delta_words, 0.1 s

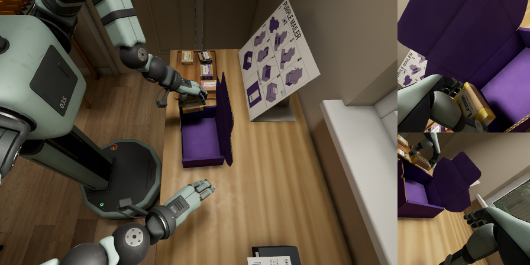R -17 530 97, 25 95 21, 72 -32 62, 81, tips 12 -10 103, 18 90 104, 3 90 105, -11 90 102. L -25 571 428, 3 100 2, -98 3 -20, 73, tips 13 3 105, 18 -83 106, 3 -82 105, -11 -83 102. Base. Camera 1476, 0 88 48, 100 0 0

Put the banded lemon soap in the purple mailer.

R right 0t500500500i500500500m500500500r500500500 L right 13 down 5 near 55 tipnear 1 cw 4 close 15t499485501i500506501m500506500r501504501 B500500500
